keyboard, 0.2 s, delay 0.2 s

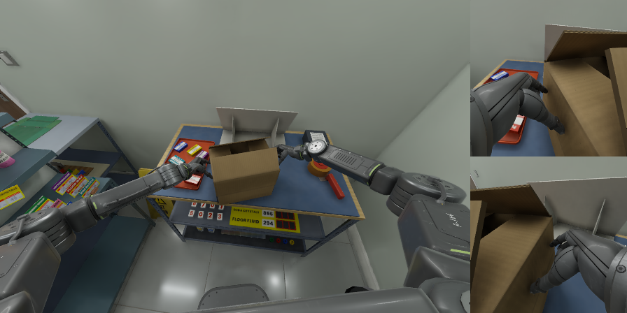R 167 548 490, -69 71 -15, -21 1 98, 55, tips 12 -7 104, 13 85 105, 5 36 63, -8 34 55, -18 33 50. L -109 549 432, 68 71 15, 22 0 -98, 47, tips 10 1 105, 10 -79 106, 5 -37 60, -8 -34 54, -18 -33 48. Base. Head -5 47. Camera 1564, 0 74 68, 100 0 0

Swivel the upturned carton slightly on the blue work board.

R> d16 r3 w4 z7 index 0 2 -1 L> a15 r3 s3 z13 thumb 0 10 -2 index 0 -9 -2 ring 0 0 1
